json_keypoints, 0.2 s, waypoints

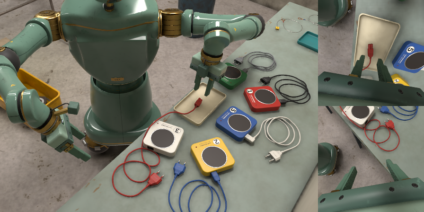R 712 -77 97, -2 51 -86, 95 28 14, 80. L 488 316 80, 10 -10 -99, 70 71 0, 34. Camera 1213 80 798, -67 8 -74, 9 100 3
{"right": {"points": [714.2, -138.3, 199.6, 664.6, -90.5, 89.4, 759.4, -62.9, 103.8]}, "left": {"points": [475.4, 327.7, 199.0, 506.8, 334.8, 80.4, 469.2, 296.5, 80.3]}}

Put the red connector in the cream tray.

{"right": {"points": [714.2, -138.4, 199.6, 664.6, -90.6, 89.4, 759.4, -63.0, 103.8]}, "left": {"points": [475.8, 327.6, 231.6, 521.1, 348.9, 112.9, 455.3, 282.1, 112.9]}}
